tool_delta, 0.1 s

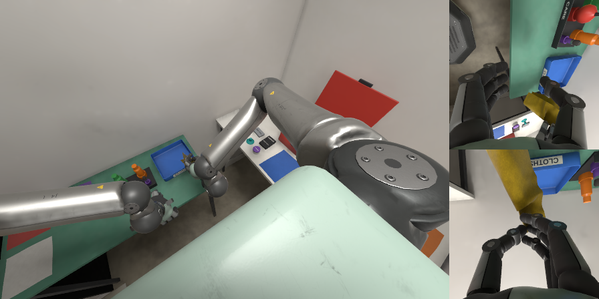R -138 611 375, -48 50 72, -84 -1 -55, 0, tips 0 -4 143, 23 2 144, 0 12 147, -23 1 144. L -239 659 191, -16 90 40, -54 -42 73, 56, tips 0 37 145, 23 -36 147, 0 -36 146, -23 -36 146. Base. Camera 807, 0 82 57, 100 0 0

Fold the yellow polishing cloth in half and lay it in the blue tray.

R500500500500500500501t500507496i500500500m500490497r500501500 L500500500500500500501t500500500i500500500m500500500r500500500 B496499500
